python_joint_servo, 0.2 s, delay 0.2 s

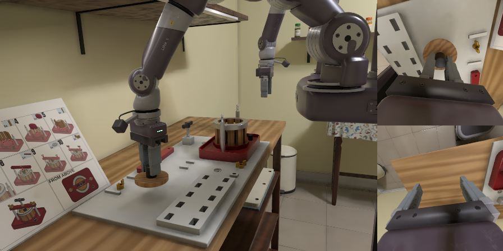R joints 43 23 21 108 0 28 -43, 323 -432 1029, 0 0 -100, 0 100 0, 94. L joints 21 41 29 78 1 31 -134, 473 349 943, 1 0 -100, 93 -38 1, 27. Torso joints 815. Base. Camera 80 936 1222, 42 -88 -24, -91 -42 -5
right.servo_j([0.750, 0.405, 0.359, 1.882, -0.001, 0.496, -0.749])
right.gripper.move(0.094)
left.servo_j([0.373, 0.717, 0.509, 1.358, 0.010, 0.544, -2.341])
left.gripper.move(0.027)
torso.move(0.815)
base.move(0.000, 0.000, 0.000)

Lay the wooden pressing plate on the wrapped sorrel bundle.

right.servo_j([0.750, 0.405, 0.359, 1.882, 0.000, 0.496, -0.750])
left.servo_j([0.171, 0.497, 0.554, 1.559, 0.006, 0.526, -2.053])
left.gripper.move(0.000)
